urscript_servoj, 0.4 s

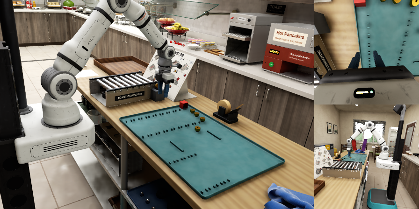R joints -7 34 102 1 45 3, 596 65 125, 0 1 -100, 6 -100 -1, 40. Torso joints 582. Base. Camera -152 -1054 635, 50 77 -39, 85 -52 6
servoj([-0.1176, 0.5884, 1.7726, 0.0090, 0.7829, 0.0531])
rq_move(162)
set_torso([0.582])
set_base([0.000, 0.000, 0.0000])

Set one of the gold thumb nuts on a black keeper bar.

servoj([0.0674, 0.6610, 1.7054, 0.0044, 0.7741, -0.1145])
set_base([0.000, 0.000, 0.0003])
